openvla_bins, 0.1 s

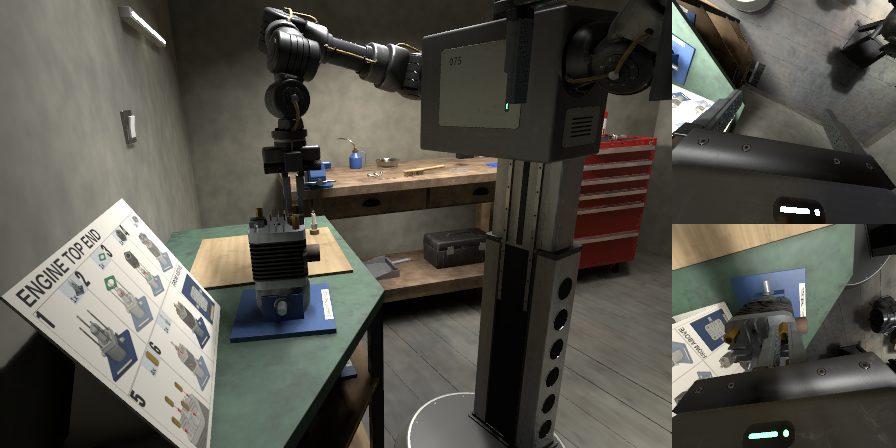R -84 -38 814, 4 95 29, 98 -10 18, 12. L 209 -116 338, 4 95 30, 51 23 -83, 110. Base. Camera 425, -4 -95 -30

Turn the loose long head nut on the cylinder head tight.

128 128 128 130 169 141 0 128 128 128 128 128 128 255 128 128 128
